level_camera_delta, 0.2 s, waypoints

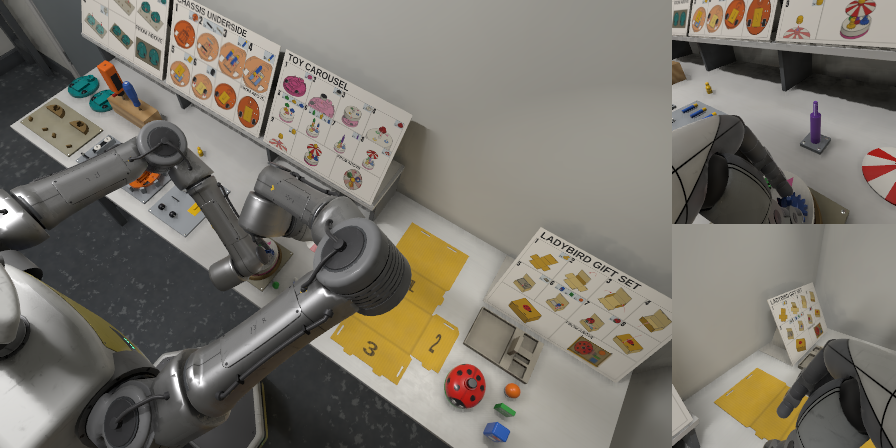R 28 871 473, 17 87 46, 95 -3 -30, 12, tips 15 31 134, 16 71 136, 7 47 80, -11 44 71. L -157 1135 516, 44 88 15, 34 0 -94, 3, tips 16 -38 134, 17 -65 136, 7 -49 68, -11 -46 60. Base. Camera 2015, 4 88 48, 100 -4 0

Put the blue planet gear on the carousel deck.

R500500500500500500499t500499500i500499500m500500500r500500499 L500508500500500500497t501491497i501508498m500501500r500501501 B500501500
